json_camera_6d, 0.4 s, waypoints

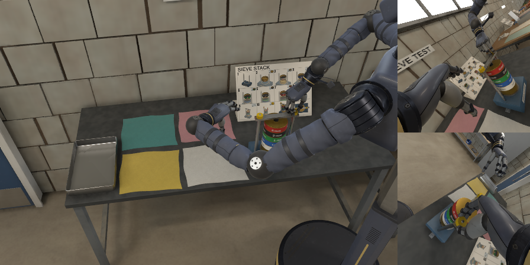R 431 -96 1586, 3 73 68, -90 32 -29, 20, tips 14 25 124, 24 59 125, 6 62 125, -10 43 56, -22 42 51. L 132 -53 1496, 41 29 87, -52 85 -4, 96, tips 15 12 123, 21 -106 124, 4 -106 125, -13 -107 122, -28 -104 102. Base. Camera 1324, -3 -72 -69
{"right": {"position": [0.431, -0.096, 1.586], "rotation": [0.430, 0.607, -0.668, -0.902, 0.315, -0.294], "gripper": 0.020, "thumb": [0.014, 0.025, 0.124], "index": [0.024, 0.059, 0.125], "middle": [0.006, 0.062, 0.125], "ring": [-0.010, 0.043, 0.056], "little": [-0.022, 0.042, 0.051]}, "left": {"position": [0.132, -0.053, 1.496], "rotation": [0.749, 0.441, -0.495, -0.524, 0.851, -0.036], "gripper": 0.096, "thumb": [0.015, 0.012, 0.123], "index": [0.021, -0.106, 0.124], "middle": [0.004, -0.106, 0.125], "ring": [-0.013, -0.107, 0.122], "little": [-0.028, -0.104, 0.102]}, "base": [0.000, 0.000, 0.000]}

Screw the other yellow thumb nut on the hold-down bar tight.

{"right": {"position": [0.431, -0.097, 1.588], "rotation": [0.007, 0.687, -0.726, -0.999, 0.030, 0.018], "gripper": 0.006, "thumb": [0.017, 0.045, 0.118], "index": [0.022, 0.049, 0.122], "middle": [0.005, 0.052, 0.121], "ring": [-0.010, 0.042, 0.056], "little": [-0.021, 0.041, 0.052]}, "left": {"position": [0.132, -0.053, 1.496], "rotation": [0.753, 0.438, -0.491, -0.523, 0.852, -0.041], "gripper": 0.096, "thumb": [0.015, 0.012, 0.123], "index": [0.021, -0.106, 0.124], "middle": [0.004, -0.106, 0.125], "ring": [-0.013, -0.107, 0.122], "little": [-0.028, -0.104, 0.102]}, "base": [0.000, 0.000, -0.001]}
